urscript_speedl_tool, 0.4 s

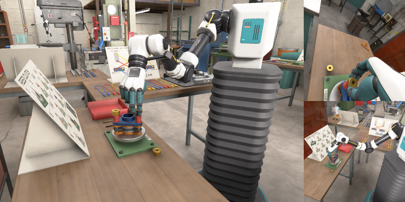R -44 242 614, 0 100 0, -16 0 -99, 20, tips 15 29 124, 23 63 126, 6 63 125, -10 41 57, -22 41 52. Base. Camera 373, 0 33 95, 100 -1 0

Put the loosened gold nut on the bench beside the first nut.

speedl(in_tool([-0.001, 0.001, 0.000, -0.01, -0.01, -1.58]), a=5)
rq_move(242)
set_thumb([0.000, 0.000, 0.000])
set_index([0.000, 0.000, 0.000])
set_middle([0.000, 0.000, 0.000])
set_ring([0.000, 0.003, -0.003])
set_little([-0.001, 0.003, -0.002])
set_base([0.000, 0.000, 0.000])
